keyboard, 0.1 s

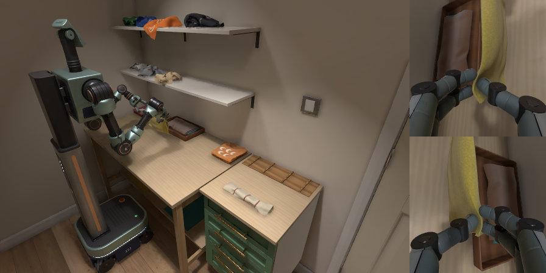R -309 647 1463, 0 73 69, 61 -55 58, 0, tips 0 -7 143, 12 9 145, -12 10 146. L -463 645 1623, 70 71 -7, -60 54 -58, 1, tips 0 8 143, 12 -9 145, -12 -11 146. Base. Camera 816, -1 48 88, 100 3 0

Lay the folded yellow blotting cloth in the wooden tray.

R> s1 L> s1 x1 B 8 -20 0.0
